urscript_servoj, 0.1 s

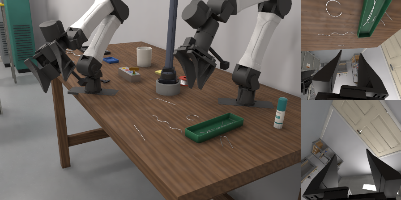R joints -25 -41 164 -17 52 22, 348 -305 984, 95 24 -23, -9 85 52, 75. L joints 48 -22 126 40 101 -10, 274 118 988, 52 -31 -80, 75 62 25, 45. Camera 1134 133 1274, -91 -17 -37, -18 98 1
servoj([-0.4359, -0.7135, 2.8683, -0.2947, 0.9114, 0.3873]) # right
rq_move(0) # right
servoj([0.8425, -0.3845, 2.2012, 0.7004, 1.7545, -0.1733]) # left
rq_move(102) # left

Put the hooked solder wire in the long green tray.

halt
